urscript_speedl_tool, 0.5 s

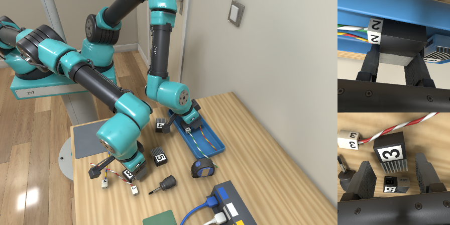R -82 608 362, 12 98 12, -71 0 71, 62. L 130 608 574, 48 85 23, -44 0 90, 39. Camera 652, 4 70 71, 100 -5 0

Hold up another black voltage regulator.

speedl(in_tool([-0.016, 0.000, 0.041, -0.01, 0.00, -0.02]), a=5) # right
rq_move(86) # right
speedl(in_tool([0.007, 0.015, 0.014, 0.00, 0.01, 0.00]), a=5) # left
rq_move(174) # left
